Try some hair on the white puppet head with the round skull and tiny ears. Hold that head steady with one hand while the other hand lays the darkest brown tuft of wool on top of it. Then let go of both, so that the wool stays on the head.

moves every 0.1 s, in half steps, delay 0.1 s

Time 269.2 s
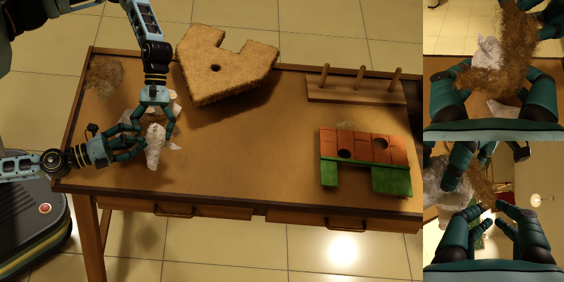C550 R470788491594477525478403493002t519491631i519509631m481509631r481492631e341806475 L477804508499567425400502503063t519539631i519460631m481466631r481534631e444760618

Ri500493497
Rt500505498
hold
hold
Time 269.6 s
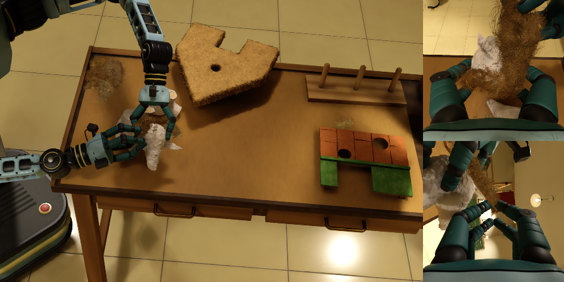C550 R470788491594477525478403493000t519492631i519507630m481506630r481494630e341806475 L477804508499567425400502503063t519539631i519460631m481466631r481534631e444760618

hold
hold
hold
R497498503
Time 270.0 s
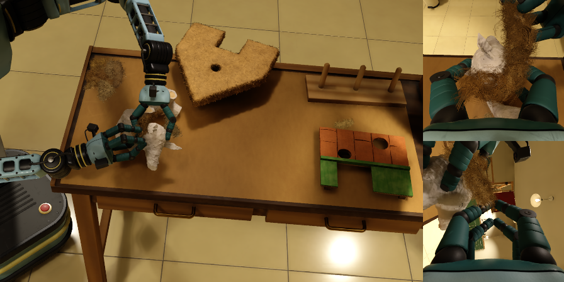C550 R470788491594477525478403493000t519492630i519507630m481506630r481494630e341806475 L477804508499567425400502503063t519539631i519460631m481466631r481534631e444760618

hold
hold
hold
hold
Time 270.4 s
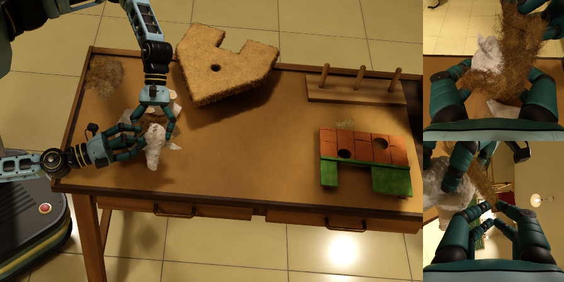C550 R470788492594477525478403493000t519493630i519508630m481506630r481494630e341806476 L477804508499567425400502503063t519539631i519460631m481466631r481534631e444760618

hold
hold
hold
hold
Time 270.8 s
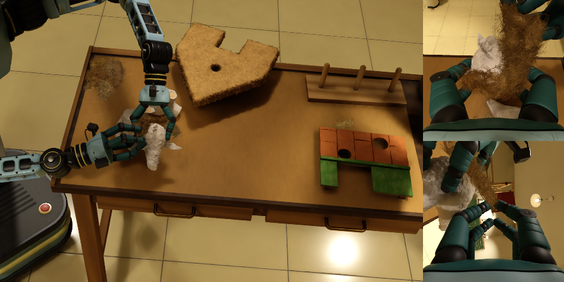C550 R470788492594477525478403493000t519493630i519508630m481506630r481494630e341806476 L477804508499567425400502503063t519539631i519460631m481466631r481534631e444760618

hold
hold
hold
hold
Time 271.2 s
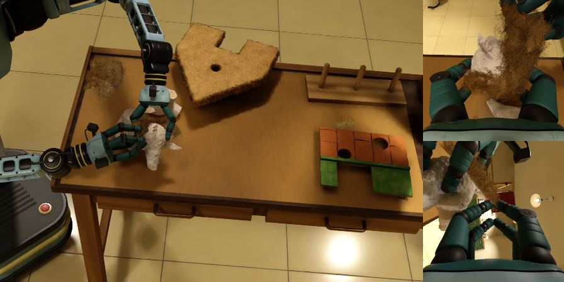C550 R470788492594477525478403493000t519493630i519508630m481506630r481494630e341806476 L477804508499567425400502503063t519539631i519460631m481466631r481534631e444760618

hold
hold
hold
hold
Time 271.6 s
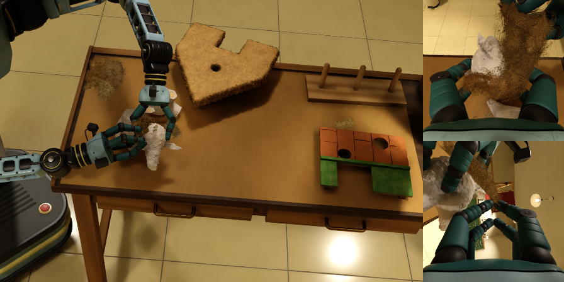C550 R470788492594477525478403493000t519493630i519508630m481506630r481494630e341806476 L477804508499567425400502503063t519539631i519460631m481466631r481534631e444760618

hold
hold
hold
hold
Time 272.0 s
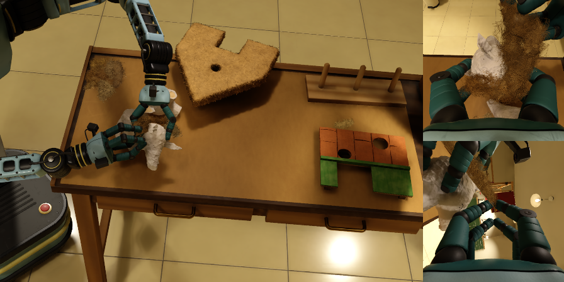C550 R470788492594477525478403493000t519493630i519508630m481506630r481494630e341806476 L477804508499567425400502503063t519539631i519460631m481466631r481534631e444760618

hold
hold
hold
hold
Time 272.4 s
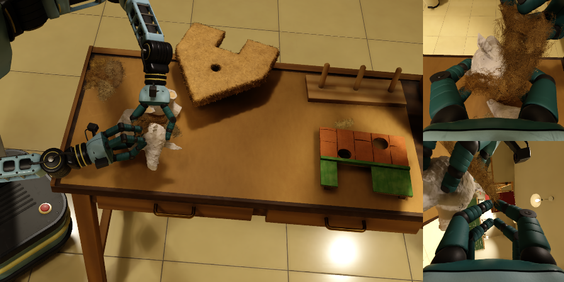C550 R470788492594477525478403493000t519493630i519508630m481506630r481494630e341806476 L477804508499567425400502503063t519539631i519460631m481466631r481534631e444760618

hold
R497490497501500503500
R497484497500500504500
R498480495502504507500
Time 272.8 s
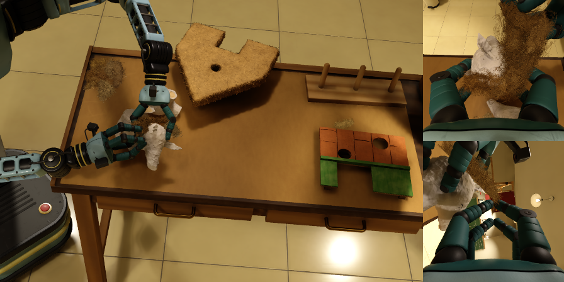C550 R470787492594478525479403492000t519493630i519508630m481506630r481494630e341806475 L477804508499567425400502503063t519539631i519460631m481466631r481534631e444760618

R497482497501508509500
R496486499500518511500
R494488500499526515500
R494490500499530515500
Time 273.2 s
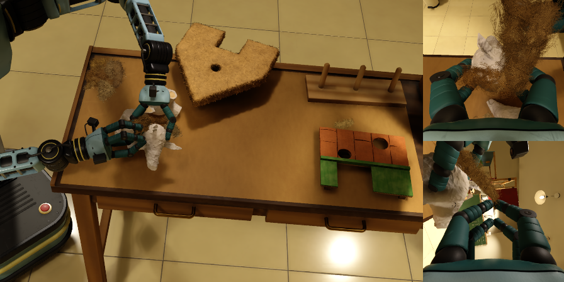C550 R470785491597483519484402493000t519493630i519508630m481506630r481494630e341802470 L477804508499567425400502503063t519539631i519460631m481466631r481534631e444760618

R494492500499528515500e507466475
R496496500498522510500e510472485
R496496500499514508500
R496498500499508504500
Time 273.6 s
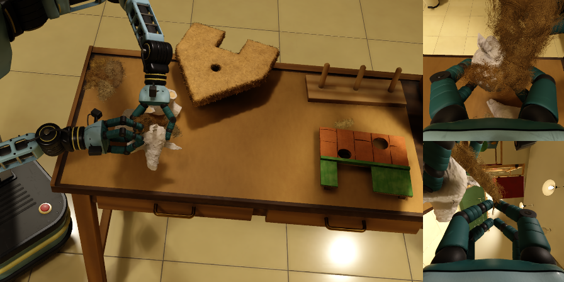C550 R469784491599490505490401496000t519493630i519508630m481506630r481494630e342798466 L477804508499567425400502503063t519539631i519460631m481466631r481534631e443760618

hold
R498498499
hold
hold
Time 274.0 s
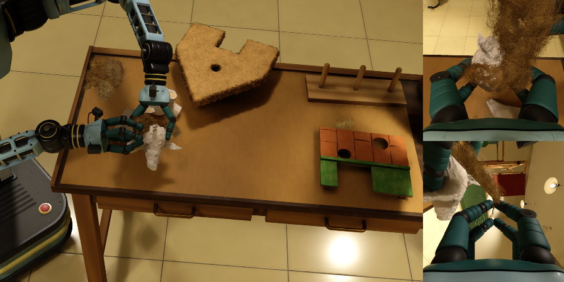C550 R469784490600492501492400497000t519493630i519508630m481506630r481494630e342796465 L477804508499567425400502503063t519539631i519460631m481466631r481534631e444760618

hold
hold
hold
R496498499
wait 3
R504496501502500507500 L497498501500500506500
R508494501500500517500 L497498501501500515500
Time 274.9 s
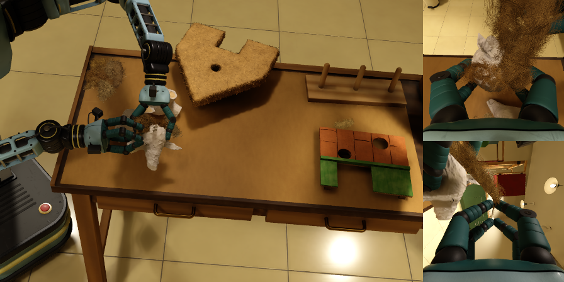C550 R469784490600492501492400497000t519493630i519508630m481506630r481494630e342796465 L477804508499567425400502503063t519539631i519460631m481466631r481534631e443760618

R515490501501500526500 L498500499499500525500
R519492501499500532500 L498500499499500532500
R522492500498500533500 L498500499500500534500
R522494500497498535500 L497498501500500534500
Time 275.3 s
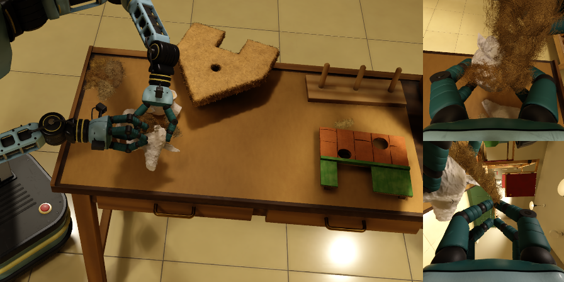C550 R473783490600506501506400496000t519493630i519508630m481506630r481494630e346785462 L477804508489566425401487502063t519539631i519460631m481466631r481534631e445760616

R517498500497496537500 L497498501500500534500
R515502499495494537500 L497498501498500533500
R511504498494494534500 L498498499499500532500
R509506499493492531500 L498500499500500530500
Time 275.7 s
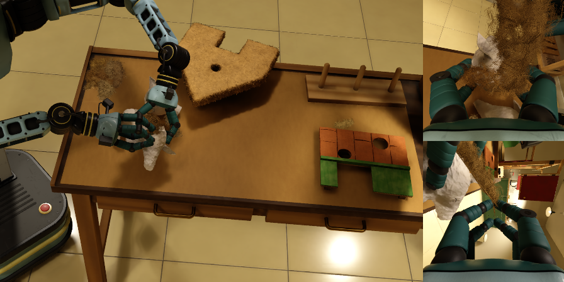C550 R476784490596527503527404499000t519493630i519508630m481506630r481494630e350768462 L477804508476562425406467503063t519539631i519460631m481466631r481534631e446759613

R505508498492492527500 L498500499499500525500
R501508498492490521500 L497500501499500519500
R496508500493490514500e508472518 L497498501500500513500
R492508499493490508500e504484508 L496498500501500509500
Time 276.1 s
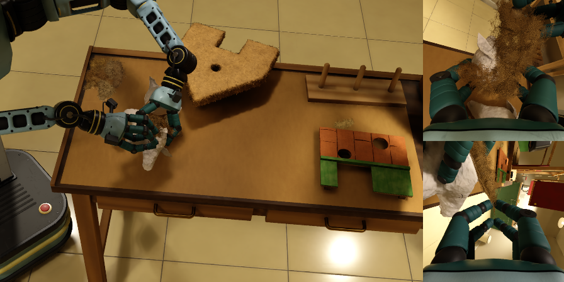C550 R478786490591541506540409506000t519493630i519508630m481506630r481494630e353756467 L477804508467557425412453503063t519539631i519460631m481466631r481534631e448759610

R489508500494492504500
R489508500495492502500
R491506501496494500500
hold
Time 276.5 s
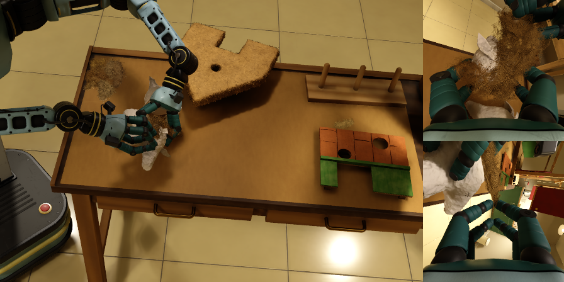C550 R477787490590544509542410511000t519493630i519508630m481506630r481494630e353753467 L477804508465557425413450503063t519539631i519460631m481466631r481534631e448759609

R493502502 L497498501
hold
hold
hold
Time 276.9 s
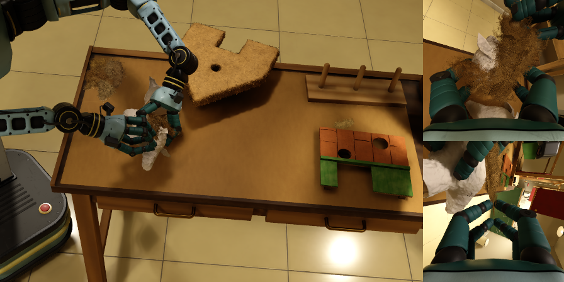C550 R477788490590543510542410513000t519493630i519508630m481506630r481494630e353754467 L477804508465557425413450503063t519539631i519460631m481466631r481534631e448759609

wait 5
R496500500499500502500 L497498501499500502500
R496500499499498504500 L497498501500500504500
R497500497500500506500 L497498501500500506500
R498500495 L496498499500500506500
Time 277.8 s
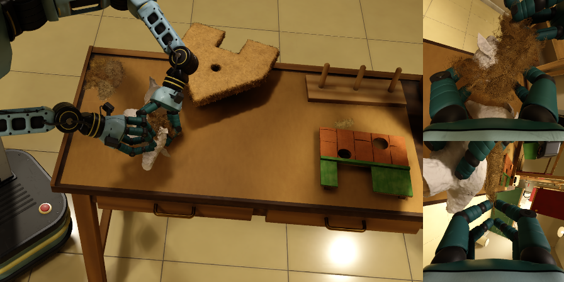C550 R477788490589544510543411513000t519493630i519508630m481506630r481494630e353754467 L477804508465556425414450503063t519539631i519460631m481466631r481534631e448759609

R496500494500500504500
R493500495
R491498495501500498500 L497498501501500498500
R491500495500500496500 L497498501500500496500
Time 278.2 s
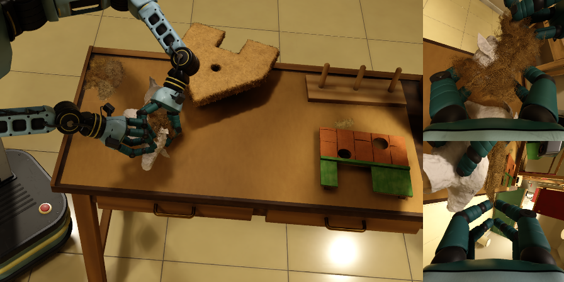C550 R477789489588547510546412513000t519493630i519508630m481506630r481494630e353754467 L477804508463555425415447503063t519539631i519460631m481466631r481534631e448759608

R491500496499500491500 L497498501501500492500
R490500498500500489500 L497496501500500489500
R485502499500500483500 L497496501500500483500
R482504502500500477500 L496496500500500477500
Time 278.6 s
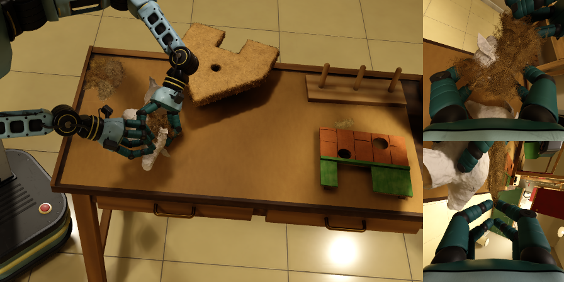C550 R476789488590543510542410513000t519493630i519508630m481506630r481494630e352754465 L477804508465557425413450503063t519539631i519460631m481466631r481534631e448759609

R478504502501500468500 L496496500501500468500
R477504504501498462500 L494496498501500464500
R476504502501500458500 L496496500500500460500
R477504500501500458500 L496496500500500460500
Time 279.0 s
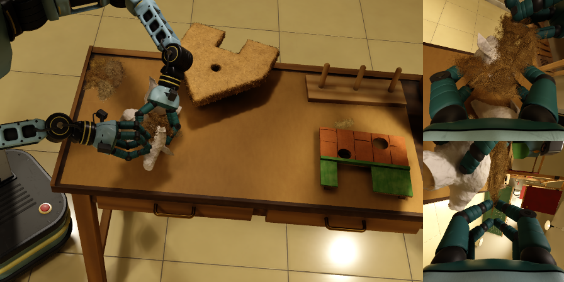C550 R473789488595529510528405513000t519493630i519508630m481506630r481494630e348765459 L477804508475562425406465502063t519539631i519460631m481466631r481534631e447759612

R478506496500502460500 L496496500499500461500
R480508497499500461500 L496496500501502464500
R482508497500500466500 L496496500499502468500
R484510496500500470500 L496496500499500474500
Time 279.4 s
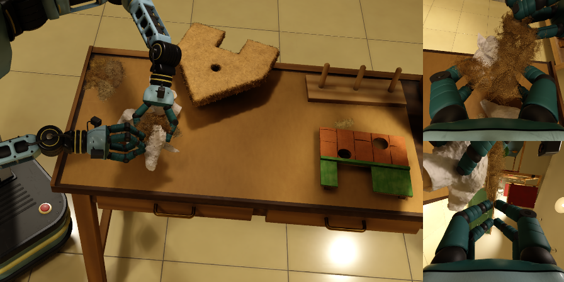C550 R470790488599506510505401513000t519493630i519508630m481506630r481494630e342788460 L477804508490566425401488502063t519539631i519460631m481466631r481534631e445760616

R488508498500502478500 L497496501498500482500
R490506498499502485500 L497496501500500489500
hold
hold
